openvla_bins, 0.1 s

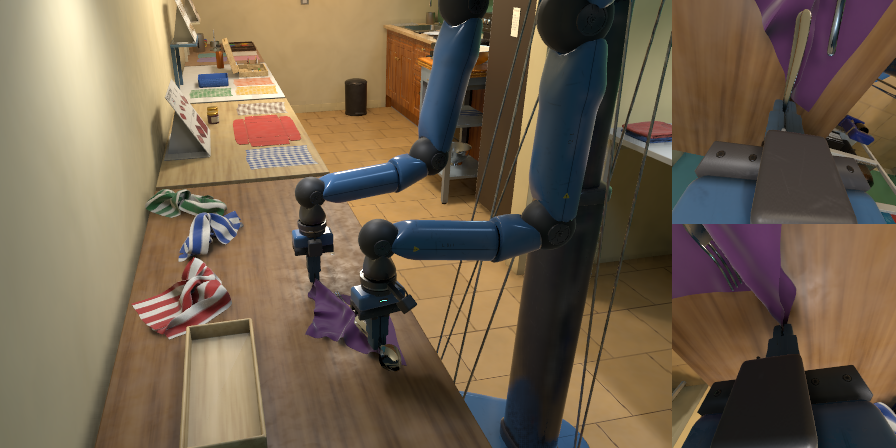R -55 129 1405, 2 91 42, -98 10 -18, 2. L 81 231 1112, 2 91 42, 93 -17 33, 6. Base. Camera 1540, -2 -91 -42

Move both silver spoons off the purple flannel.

128 128 128 128 128 128 8 129 131 121 128 130 129 15 128 128 128
